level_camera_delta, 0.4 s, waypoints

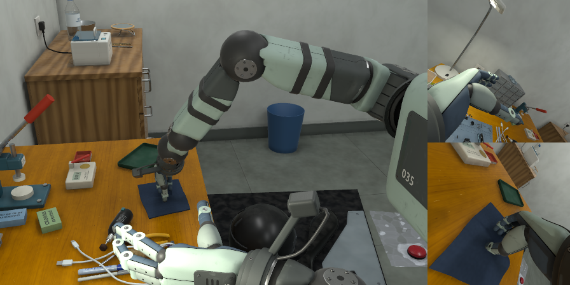R -128 615 965, -1 100 0, -27 -1 96, 28, tips 13 18 105, 18 59 105, 4 59 105, -10 59 102. L -55 294 406, -45 -3 89, 89 -4 45, 81, tips 13 10 103, 18 -89 104, 3 -89 105, -11 -90 102. Camera 628, 0 44 90, 100 0 0

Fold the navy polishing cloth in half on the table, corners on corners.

R499501505500500500486t500506500i500492500m500492500r500492500 L500500500
